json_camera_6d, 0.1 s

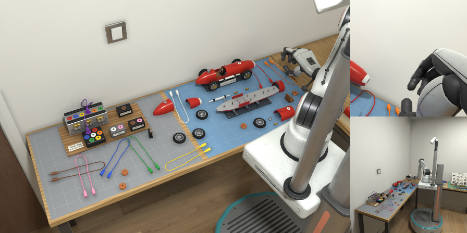R 538 -266 1873, -42 -2 91, -25 -96 -13, 9, tips 24 45 155, 25 88 156, 9 61 105, -14 57 94, -30 56 85. Base. Camera 1269, -1 -69 -73
{"arm": {"position": [0.538, -0.266, 1.873], "rotation": [-0.871, 0.287, -0.398, -0.254, -0.958, -0.133], "gripper": 0.009, "thumb": [0.024, 0.045, 0.155], "index": [0.025, 0.088, 0.156], "middle": [0.009, 0.061, 0.105], "ring": [-0.014, 0.057, 0.094], "little": [-0.030, 0.056, 0.085]}, "base": [0.000, 0.000, 0.000]}

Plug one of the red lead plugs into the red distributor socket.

{"arm": {"position": [0.533, -0.264, 1.872], "rotation": [-0.721, 0.405, -0.562, -0.365, -0.912, -0.190], "gripper": 0.009, "thumb": [0.024, 0.045, 0.155], "index": [0.025, 0.088, 0.156], "middle": [0.009, 0.062, 0.105], "ring": [-0.015, 0.057, 0.094], "little": [-0.030, 0.056, 0.085]}, "base": [0.000, 0.000, 0.000]}
